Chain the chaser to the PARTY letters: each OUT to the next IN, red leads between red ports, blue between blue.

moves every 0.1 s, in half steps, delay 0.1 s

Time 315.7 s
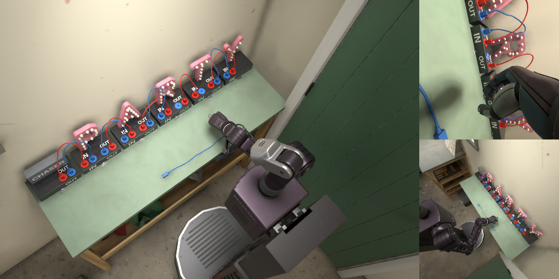C565 R550838422522585547418490557021t512522604i520556606m505556605r492534555l482533550e608836358

R539514477482536511500e408502377
R535518478484536511500e434494411
R528522480485536514500e462492443
R520522485488530511500e483494467
R511512493494518506500
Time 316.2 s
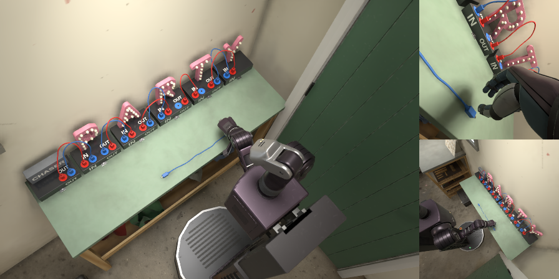C565 R558843417523593527439492579021t512522604i520556606m505556605r492534555l482533550e594835338

R503504499497506501500
hold
hold
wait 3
R497500501
hold
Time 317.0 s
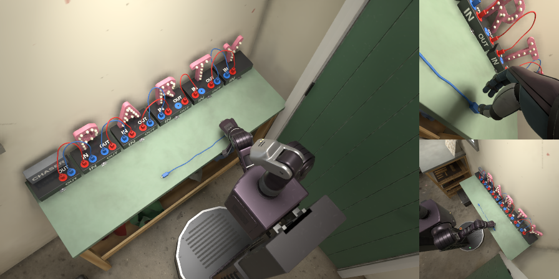C565 R559844417523594526441493581021t512522604i520556606m505556605r492534555l482533550e594835338

R497500501
hold
hold
R508520509e535502514
R518540516500498500500e568504529
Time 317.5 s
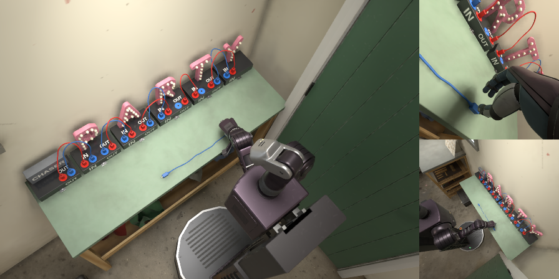C565 R559845417523594526441493581021t512522604i520556606m505556605r492534555l482533550e595835339

R521550520e578502532
R514546515500498500500e553500517
R504538508
R499528502
R498516499
